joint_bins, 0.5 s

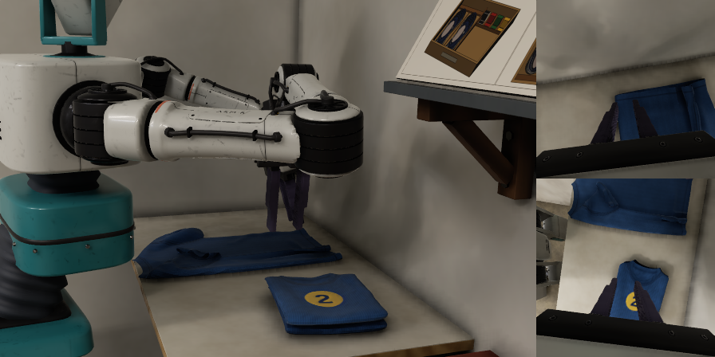R joints 90 52 -80 121 -84 89 -8, 392 -161 158, 4 17 -99, 98 -22 0, 38. L joints 97 25 -116 66 99 -58 25, 642 187 48, 25 -6 -97, -24 -97 0, 33. Torso joints 338. Base. Camera -223 -1137 489, 50 84 -21, 86 -51 2

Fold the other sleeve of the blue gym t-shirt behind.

128 128 128 128 128 128 128 76 121 127 128 124 124 134 129 66 128 128 128 128
